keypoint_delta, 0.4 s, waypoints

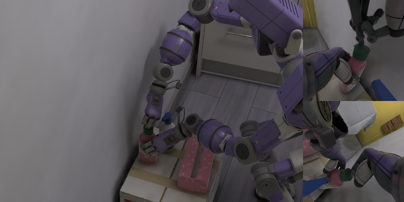R 13 1457 1352, -34 94 -9, -1 -10 -100, 0, tips 21 44 80, 18 45 123, 6 44 75, -10 40 66. L 16 1561 1359, -54 71 46, 65 0 76, 42, tips 14 -19 124, 20 -78 125, 4 -74 126, -12 -70 122. Camera 1953, 1 70 72, 100 -2 0

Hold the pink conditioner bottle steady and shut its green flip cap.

R499503502504502507504502498t500500500i499507502m500500500r500500500 L500499500490499490508499510t500498500i500501500m500500500r500500500
